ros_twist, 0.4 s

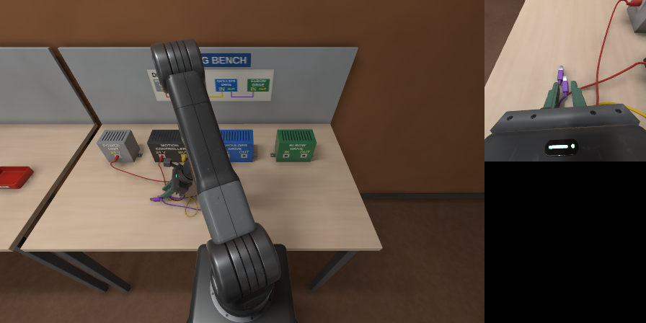R 413 304 38, -10 72 -69, 99 15 1, 22. Base. Head 0 48. Camera -89 1 777, 67 0 -74, 0 -100 0

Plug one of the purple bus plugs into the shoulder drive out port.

twist: {linear: {x: -0.002, y: 0.013, z: -0.037}, angular: {x: 0.00, y: 0.00, z: 0.00}}
gripper: {position: 0.022}
cmd_vel: {linear: {x: 0.000, y: 0.000}, angular: {z: 0.000}}
head: {pan: 0.00, tilt: 0.00}
